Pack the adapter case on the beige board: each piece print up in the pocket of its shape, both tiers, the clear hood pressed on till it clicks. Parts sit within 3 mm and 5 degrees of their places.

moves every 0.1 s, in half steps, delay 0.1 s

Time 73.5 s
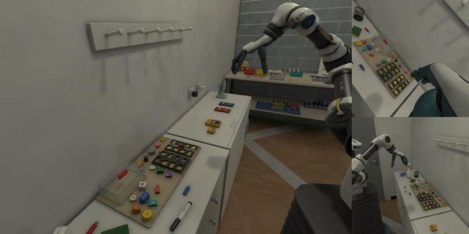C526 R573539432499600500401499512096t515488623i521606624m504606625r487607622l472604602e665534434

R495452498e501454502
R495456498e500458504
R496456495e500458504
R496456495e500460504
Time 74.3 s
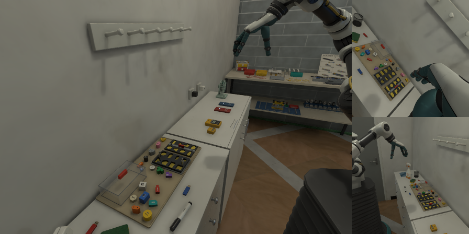C526 R572521432499600500401499512096t515488623i521606624m504606625r487607622l472604602e667513433

R496460495e495470509
R496460495e496470510
R497458497e495466509
R495458498e496466506
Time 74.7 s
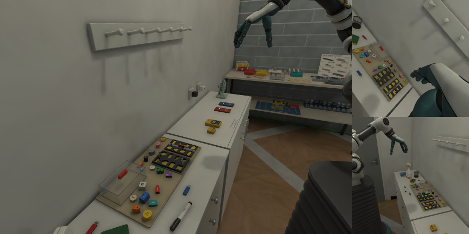C526 R572514432499600500401499512096t515488623i521606624m504606625r487607622l472604602e667504433

R495462498e494472511
R496470495499500498500e489490522
R497478497e485502528
R495484498e489506520
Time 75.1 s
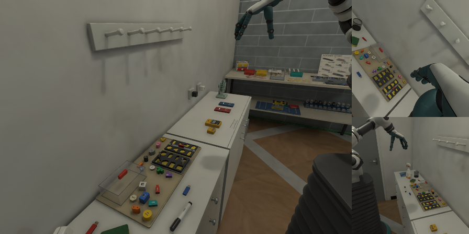C526 R572507432500600500401500512096t515488623i521606624m504606625r487607622l472604602e667497433

Re493508509
hold
hold
hold
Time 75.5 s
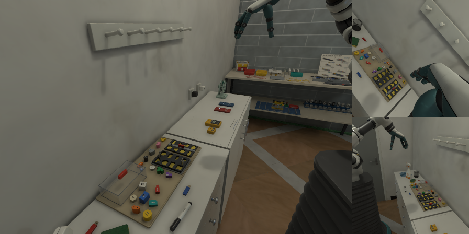C526 R572506432500600499401500512096t515488623i521606624m504606625r487607622l472604602e666497436

hold
hold
B502501505
B506502515
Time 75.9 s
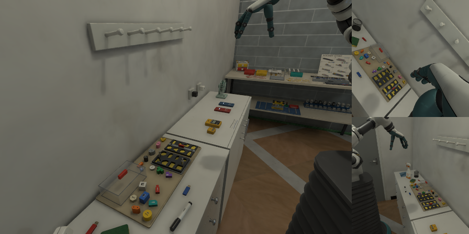C526 R572506432500600500401500512096t515488623i521606624m504606625r487607622l472604602e666497435

B512504528
B517506540
B522507550
B526509559
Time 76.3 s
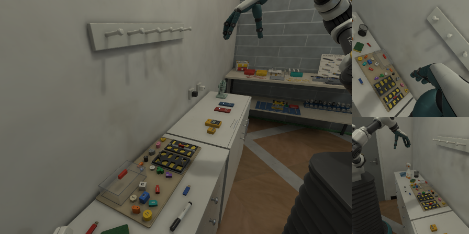C526 R556506425500600499400500503096t515488623i521606624m504606625r487607622l472604602e652496436

B529511566
B530512572
B531512575
B532512576
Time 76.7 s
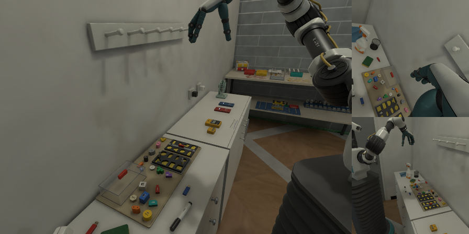C526 R523506403500600499402500482096t515488623i521606624m504606625r487607622l472604602e617496434

B531512574
B530511572
B528510565
B525509558
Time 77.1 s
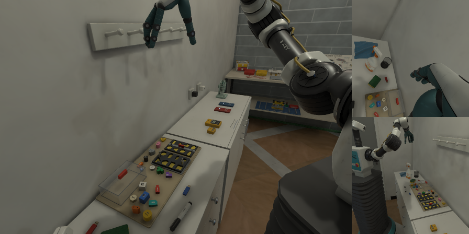C526 R493506373500600500408500460096t515488623i521606624m504606625r487607622l472604602e578496425

B521508549
B516505538
B511503527
B506502514
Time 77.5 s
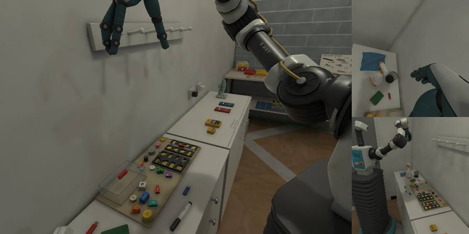C526 R478506351500600500414500448096t515488623i521606624m504606625r487607622l472604602e553496413

hold
hold
hold
R500496496
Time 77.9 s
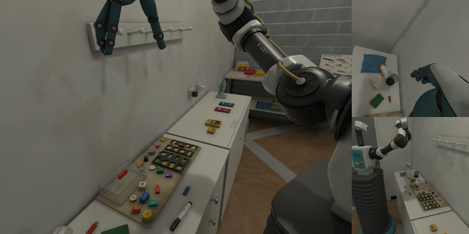C526 R478506349500600499415500447096t515488623i521606624m504606625r487607622l472604602e549497411

hold
hold
hold
hold
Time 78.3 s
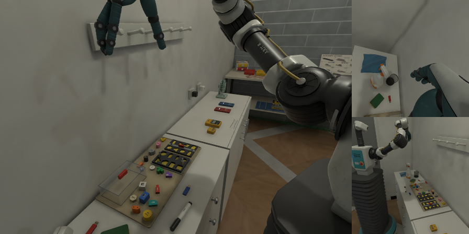C526 R478506349500600500415500447096t515488623i521606624m504606625r487607622l472604602e549497411

hold
hold
Ri501500500r500492501l500499501
Ri502500500m501500500r500462496l502480507
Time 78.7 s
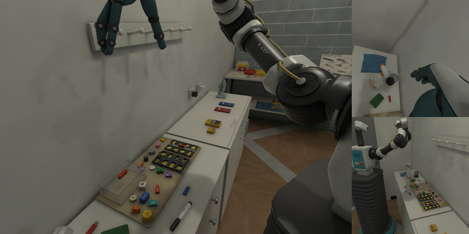C526 R478506349500600500415500447096t515488623i521606624m504606625r487606622l472604602e549497411

Rm502500500r502438471l505448498
Ri502500500m502500500r502448450l507438471
Rr503476452l505461452
Rl502488464
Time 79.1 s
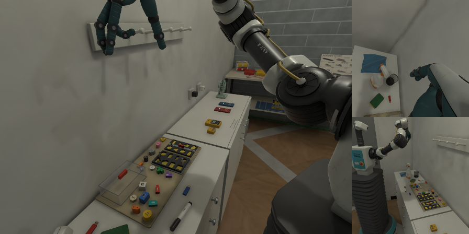C526 R478506349500600500415500447096t515488623i524605624m506606625r490541582l478541588e549497411

Rl500501484
Rr500500498
R498498494l500501497
R494500496500502500500
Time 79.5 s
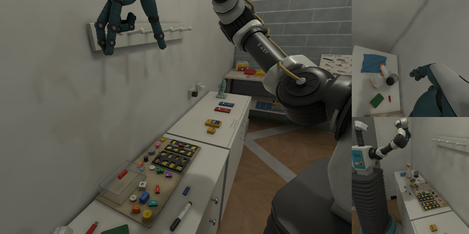C526 R478506349500600500415500447096t515488623i524605624m506606625r490540567l478539561e549497411

R487504495499504498500
R477508496498508496500
R466516496498512496500
R458524498498516494500
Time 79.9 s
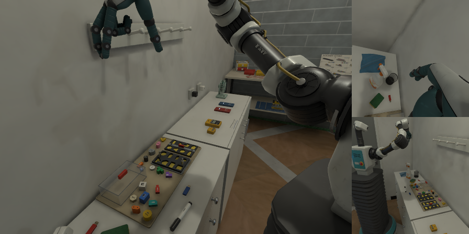C526 R475508350502600499413501451096t515488623i524605624m506606625r490540566l478539560e547498411

R452530498497520493500
R444538499495524493500
R438548497495526493500
R434558497494530491500
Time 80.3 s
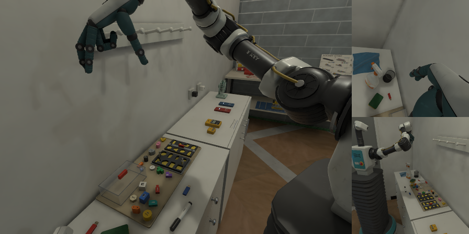C526 R464516350506600494407504464096t515488623i524605624m506606625r490540566l478539560e537504410

R432566497494534491500
R432574497493538492500
R432584497493542492500
R435596499492544490500e446590474
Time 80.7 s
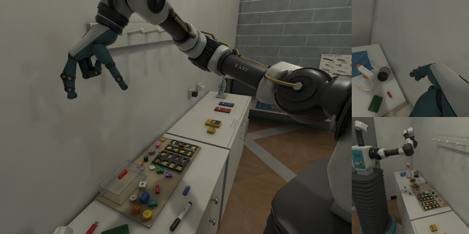C526 R450531350511599487401509489096t515488623i524605624m506606625r490540566l478539560e524518408

R441604498492548490500e457594474
R448612500494550490500e465604471
R458618502494552491500e473600466
R467622503494552491500
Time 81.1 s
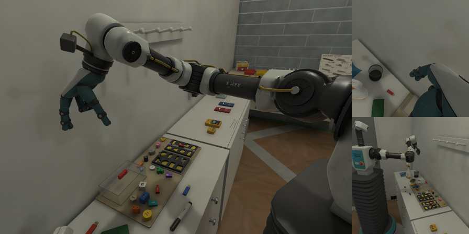C526 R438554351512597477404517522096t515488623i524605624m506606625r490540566l478539560e515538402

R477628503497552493500
R490626506499552492500
R500624506499554492500
R510618509500552496500
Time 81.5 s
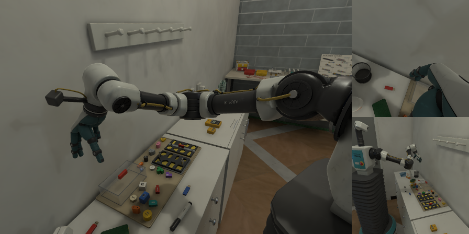C526 R434581352508595470420524556096t515488623i524605624m506606625r490540566l478539560e513560394

R518612508502548495500
R527602508503544497500
R531592507505540496500
R532582509506536498500
